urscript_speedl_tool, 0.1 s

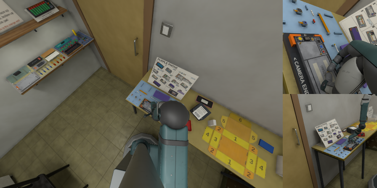R 103 881 244, 2 100 0, 4 0 100, 0, tips 17 35 106, 19 55 108, 7 44 68. Base. Head 100 66. Camera 908, 0 91 41, 100 0 0

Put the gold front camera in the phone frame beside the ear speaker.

speedl(in_tool([-0.005, 0.007, -0.022, 0.00, 0.00, 0.00]), a=5)
rq_move(255)
set_thumb([0.000, 0.000, 0.000])
set_index([0.000, 0.000, 0.000])
set_middle([0.000, 0.000, 0.000])
set_base([0.000, 0.000, 0.00])
set_head([0.00, 0.00])
